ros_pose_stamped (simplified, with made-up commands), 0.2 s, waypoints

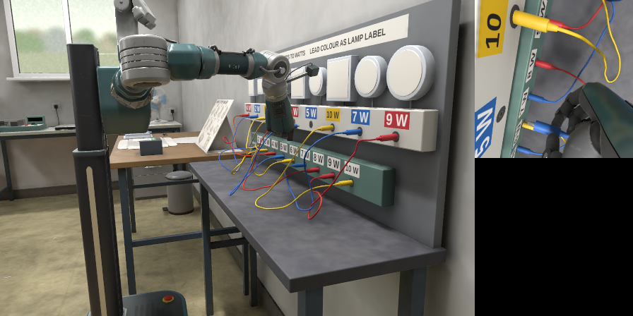R 504 -300 985, 39 83 -41, -3 -43 -90, 1, tips 17 35 106, 19 56 107, 7 45 63, -10 42 56, -22 42 51. Base. Camera 124 -1269 1085, 22 96 -18, 97 -23 -3
pose: {position: {x: 0.5045, y: -0.2999, z: 0.9851}, orientation: {x: -0.830, y: 0.119, z: -0.161, w: 0.520}}
gripper: {position: 0.0009}
thumb: {thumb_x: 0.0173, thumb_y: 0.0346, thumb_z: 0.1059}
index: {index_x: 0.0186, index_y: 0.0559, index_z: 0.1074}
middle: {middle_x: 0.0066, middle_y: 0.0452, middle_z: 0.0632}
ring: {ring_x: -0.0099, ring_y: 0.0424, ring_z: 0.0561}
little: {little_x: -0.0219, little_y: 0.0420, little_z: 0.0511}
base: {forward: 0.0000, left: 0.0000, turn_left: 0.000}

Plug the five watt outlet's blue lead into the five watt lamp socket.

pose: {position: {x: 0.5215, y: -0.2994, z: 0.9845}, orientation: {x: -0.845, y: 0.083, z: -0.166, w: 0.502}}
gripper: {position: 0.0000}
thumb: {thumb_x: 0.0192, thumb_y: 0.0490, thumb_z: 0.0983}
index: {index_x: 0.0215, index_y: 0.0432, index_z: 0.0995}
middle: {middle_x: 0.0066, middle_y: 0.0450, middle_z: 0.0635}
ring: {ring_x: -0.0099, ring_y: 0.0425, ring_z: 0.0557}
little: {little_x: -0.0214, little_y: 0.0416, little_z: 0.0511}
base: {forward: 0.0004, left: 0.0000, turn_left: 0.000}
